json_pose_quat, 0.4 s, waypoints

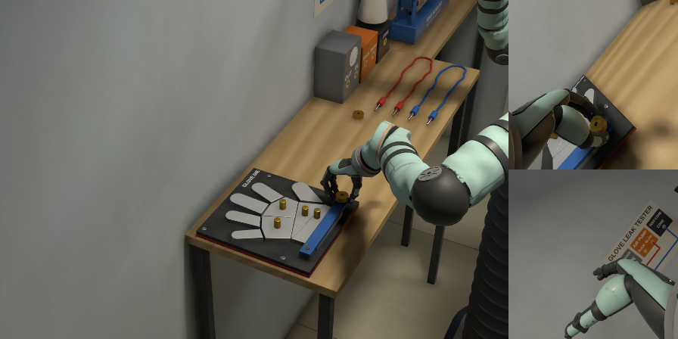R 480 -73 482, 59 79 17, 81 -59 -5, 81, tips 13 -10 103, 18 89 104, 3 89 105. L 439 263 49, 1 0 -100, -100 6 -1, 24, tips 13 -20 105, 21 -56 105, 5 -57 105. Base. Camera -44 1471 1096, 40 -69 -60, -87 -49 -2
{"right": {"position": [0.480, -0.073, 0.482], "rotation": [0.360, -0.583, -0.277, -0.673], "gripper": 0.081, "thumb": [0.013, -0.010, 0.103], "index": [0.018, 0.089, 0.104], "middle": [0.003, 0.089, 0.105]}, "left": {"position": [0.439, 0.263, 0.049], "rotation": [0.001, -0.686, 0.727, -0.003], "gripper": 0.024, "thumb": [0.013, -0.020, 0.105], "index": [0.021, -0.056, 0.105], "middle": [0.005, -0.057, 0.105]}, "base": [0.000, 0.000, 0.000]}

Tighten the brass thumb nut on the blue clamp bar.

{"right": {"position": [0.480, -0.073, 0.481]}, "left": {"position": [0.438, 0.263, 0.047], "rotation": [-0.003, -0.497, 0.868, 0.000], "gripper": 0.007, "thumb": [0.014, -0.030, 0.102], "index": [0.020, -0.051, 0.104], "middle": [0.005, -0.052, 0.104]}}
